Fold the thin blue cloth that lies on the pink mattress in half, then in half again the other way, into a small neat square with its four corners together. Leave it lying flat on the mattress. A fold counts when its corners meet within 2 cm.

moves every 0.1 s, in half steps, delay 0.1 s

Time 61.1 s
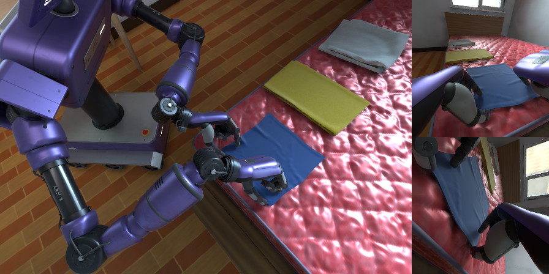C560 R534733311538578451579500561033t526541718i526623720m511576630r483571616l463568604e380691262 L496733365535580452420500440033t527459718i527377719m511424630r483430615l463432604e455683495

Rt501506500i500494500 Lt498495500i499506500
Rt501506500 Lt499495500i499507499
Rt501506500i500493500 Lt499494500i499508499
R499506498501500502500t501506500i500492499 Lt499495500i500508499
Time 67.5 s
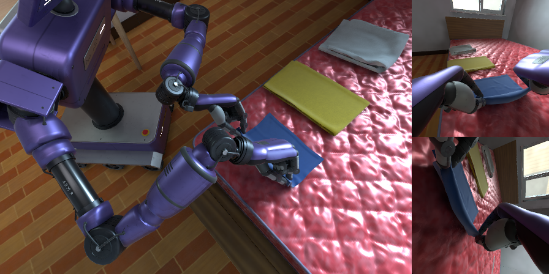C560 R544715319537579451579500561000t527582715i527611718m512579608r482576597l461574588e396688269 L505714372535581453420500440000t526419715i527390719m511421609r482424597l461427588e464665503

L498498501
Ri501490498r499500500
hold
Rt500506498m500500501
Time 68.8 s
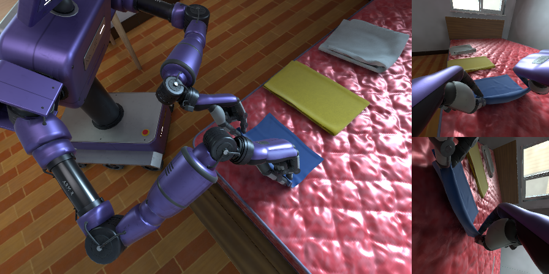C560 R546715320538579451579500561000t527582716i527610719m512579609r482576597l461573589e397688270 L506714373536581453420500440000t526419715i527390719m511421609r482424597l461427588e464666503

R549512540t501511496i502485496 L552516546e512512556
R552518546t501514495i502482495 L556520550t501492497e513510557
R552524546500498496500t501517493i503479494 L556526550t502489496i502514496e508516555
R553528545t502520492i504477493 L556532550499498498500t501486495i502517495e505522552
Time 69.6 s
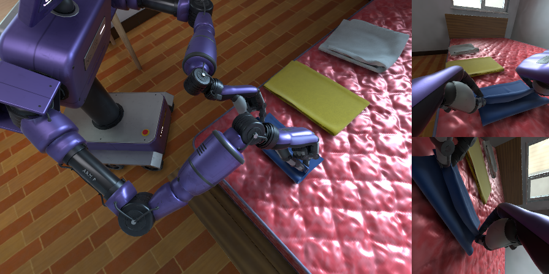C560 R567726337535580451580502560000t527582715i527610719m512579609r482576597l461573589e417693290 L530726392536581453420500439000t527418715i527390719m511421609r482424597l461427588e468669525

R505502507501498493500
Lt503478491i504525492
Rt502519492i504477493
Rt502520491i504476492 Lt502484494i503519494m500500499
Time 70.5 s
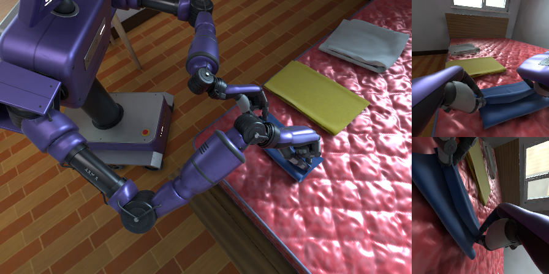C560 R570728339538579452579499561000t527581716i527610719m512579608r482576597l461574588e416695291 L532728395536580453421500439000t527418716i527390719m511421608r482424597l461426588e468670527

Rr500500501l501499501 Ll501501501
hold
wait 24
R503498503 L504498505
R507498506 L510498509
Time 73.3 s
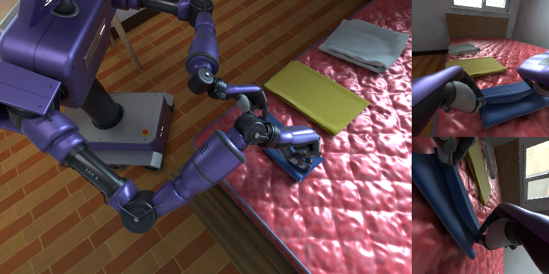C560 R570728339538579452579499561000t527582716i527610719m511579609r482576598l461573589e417695291 L532728395536580453421500439000t527418715i527390719m511421609r482424598l461427589e468670527

R508498508 L511498511t501492497i501512497
R504496505t501508497i502488497m500500501 L508496508t501494498i501510498m500500501
R501494502t500499499i501491498m500499503r500499503l501499502 Lt501502499i501507498m500502504r500501503l501501503
Rt499482501i500498499m500497513r500496510l502496509 Lt500518502i500501500m500502506r500504510l502503509
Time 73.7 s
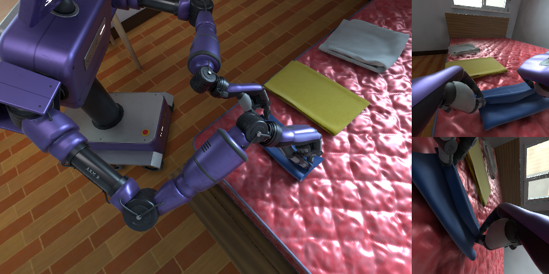C560 R572728340538579451579499561000t527582716i527610719m511579609r482576598l461573589e418695293 L535728397536580453421500439000t527419716i527390719m511421609r482424598l461427589e468670529

Rt499471502i499503501m500500513r500493512l501498509 Lt500525502i499497501m500504514r500503510l502505510
Rt499473501i499505501m500499515r500497512l501498506 Lt499527502i499495501m499501516l501503510
Rt500485501r500499508l501500503 Lt499515500r500500503l501501507
Rt500496500r500500504l501500503 Lm500498506r500500503l501500503
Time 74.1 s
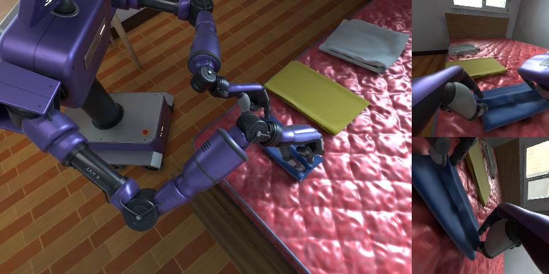C560 R572728340538579452579499561014t526555717i526613719m511577624r483569611l462570598e418695293 L535728397536580453421500439011t526444718i527387720m511426623r483428609l462432600e468670529

Rm499501502r500500502l501500503 Lm500499503r500500504l501500502
Rl500500503
Lt500500501r500501503
Rm500500501l501499502 L498498501502500499500
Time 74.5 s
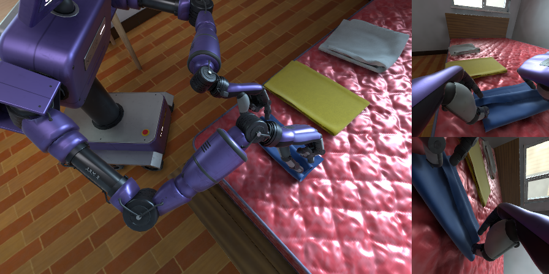C560 R572728340538579452579499561018t526550717i527614719m511576629r483570616l462570602e418695293 L535728397536580453421500439019t526450717i527386720m511424629r483428613l463432604e468670529

R497498499504500494500 L497498499506500493500i500501500r500501502
R494500496510500487500t500504499i500496499m500500498r500501498l501499499 L494500496508500488500m499500501r500501501
R491502495511500485500t501506499i501493499m500499494r500500495l501501496 L492502492511500485500r500501501e497500473
R494502496511500485500r500500495l501501495 L493500494511500485500i500501500e497498471
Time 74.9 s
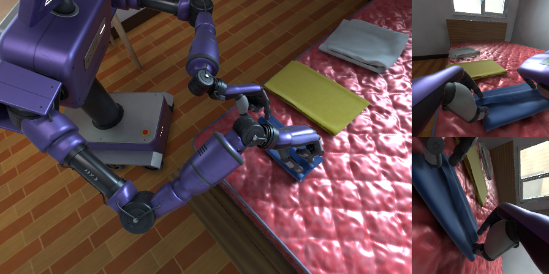C560 R571728340543578455579491561015t526553717i527612719m511576628r483570614l463569603e415697291 L534728396541580456421508440019t526450718i527386720m511424630r483429615l463432604e468670527

R494500496512500486500m500500494r500500495l501501496 L494498496512500486500e495500472
R497500497510500487500t500501500m500500494r500500495l501501496 L496498495510500487500i501501500m499500500
R508504508505500491500i499501500m500500494r500501495l500501496 L509502505
R521508519t500499501m500501496 L524504520501498497500
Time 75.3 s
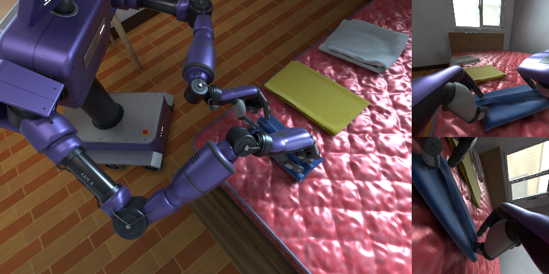C560 R571728340551577462578479559009t527556717i528606718m511575620r483570607l463570596e407702288 L534728396549579463422521441018t526450718i528386720m510424630r483430616l463432604e468668521

R540500533t500495501i499507501m500500505r500500504l500499504 L540502533500500500500e505502528
R550492542i499506501 L549496540e507496538
R551492544 L553494543i499500500e504498540
R547488539t500495500i500504500m499500504r499500504l500500503 L547492539t501503500i499496500e502500536
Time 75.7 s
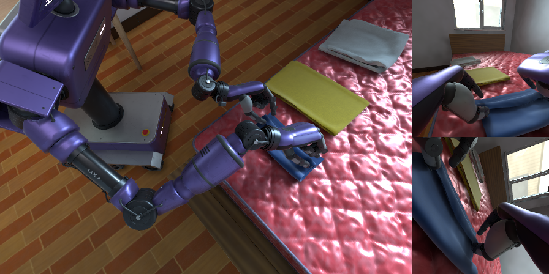C560 R581729347550578461578480559016t526552718i527613719m512575623r483570610l463570599e414702295 L544729403550579464422522441018t526450718i528387720m510424630r483430616l463432604e469667526

R534474529t500489500i500510500m499500504l500500503 L534476529t500510500i498490500e504494524
R517464521m500500504r500500504l500500503 L520460522m501500500e504488516
R500458515505502496500i499506500m500501504l501499502 L503438518500498500500m501500500e504480516
R486458514512506497500l501499502 L490424522499498503500e507476521
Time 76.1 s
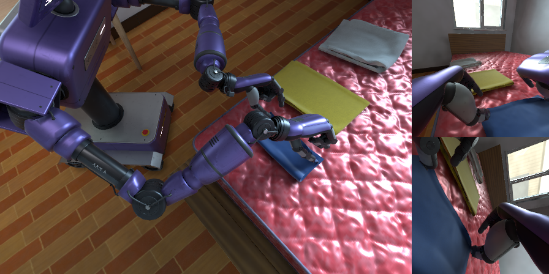C560 R587724352550577461578479559031t526541718i527622719m511575628r483570615l462569603e422699303 L550723409549578463422521441032t526459718i527378720m510424630r483430616l463432604e470663534

R477466518519514499500 L480422535498500505500e507474538
R474474520523520499500 L473424548497500508500e505474554
R471472525523522499500 L465428560495500509500e502480566
R470472528524524501500 L460438569497500508500e498484572
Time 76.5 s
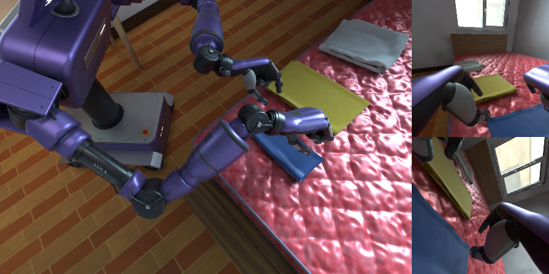C560 R582717357547582468584470545033t526541718i527624719m511576630r483570616l463568604e421702304 L545706418547579461422516440033t526460718i527377720m511424630r483430616l463432604e472656543

R469480528525524503500 L456458577497500508500e492494579
R468486527524524501500 L454470582497500508500e488500585
R466486527522524501500 L451480585497500508500e484504587
R464488528522524501500 L449490586498500510500e480508587
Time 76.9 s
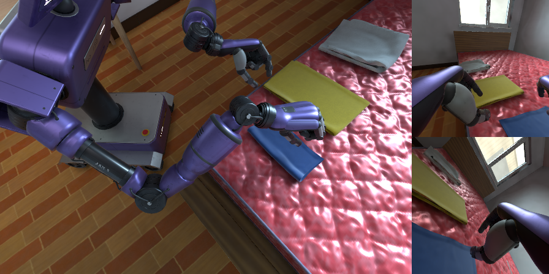C560 R575713363543588479590462523033t526541718i527624719m511576630r483570616l463568604e419709310 L535697435544579457421511439033t526460718i527377720m511424630r483430616l463432604e471652561

R465490530523524503500 L449498586498500510500e474512587
R464492528523524503500 L451504584498500510500e470516589
R464494528523524503500 L456512577499500509500e470516578
R464500528523524503500 L461518566499500509500e471516566
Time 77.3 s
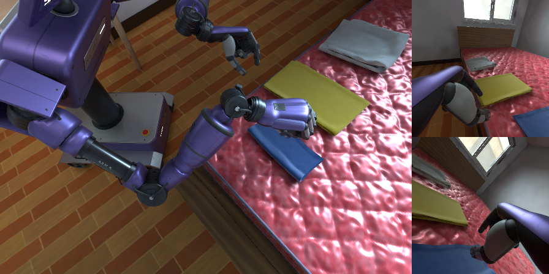C560 R567711370540591491592460498033t526541718i527624719m511576630r483570616l463568604e417716318 L524696453540579454421505439033t526460718i527377720m511424630r483430616l463432604e465653582

R466500527523524503500 L470516552499500509500e476514551
R463500531523524503500 L477514538e481512536
R464500528523524503500 L487508521
R462502529524522505500e495520545 L494502507
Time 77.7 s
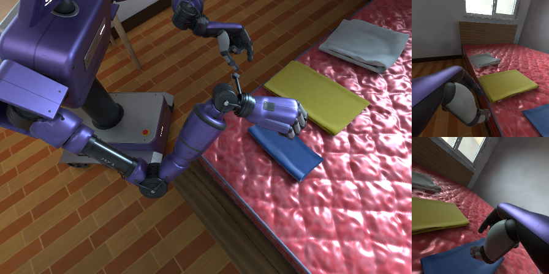C560 R559712376539592503589463474033t526541718i527624719m511576630r483570616l463568604e414724328 L518700464537580453420501440033t526460718i527377720m511424630r483430616l463432604e459655595

R464506528524522505500e498512527
R464506528523522503500e499506513
R463506531523522503500e499502507
R462506529524522505500e500500504
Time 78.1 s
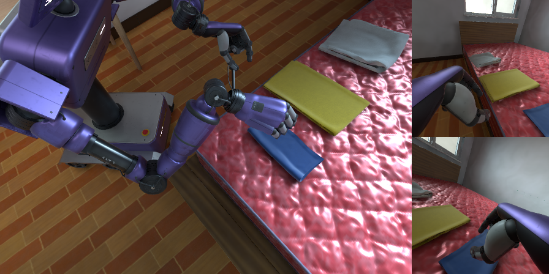C560 R551713383541590515582470452033t526541718i527624719m511576630r483570616l463568604e411729334 L518700464536581453420501440033t526460718i527377720m511424630r483430616l463432604e459655595

R462510529526522504500e499502503
R464514528526522504500e499504503
R464516528526520504500e497504503
R464514528524520505500e496504506
